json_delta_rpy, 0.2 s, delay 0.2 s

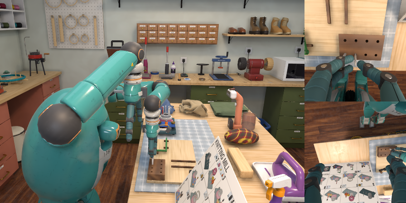R 307 -257 1218, 0 0 -100, 0 100 0, 126, tips 0 -75 146, 12 74 147, -12 74 147. L 348 -17 987, 0 1 -100, 1 -100 -1, 7, tips 0 12 146, 12 -11 147, -12 -11 147. Base. Camera 435 -989 1540, -9 95 -30, 100 9 1

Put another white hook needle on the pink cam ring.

{"left": {"grip": 0.00, "thumb": {"thumb_x": 0.0, "thumb_y": -4.6, "thumb_z": 0.0}, "index": {"index_x": 0.0, "index_y": 4.5, "index_z": 0.0}, "middle": {"middle_x": 0.0, "middle_y": 4.1, "middle_z": 0.0}}}
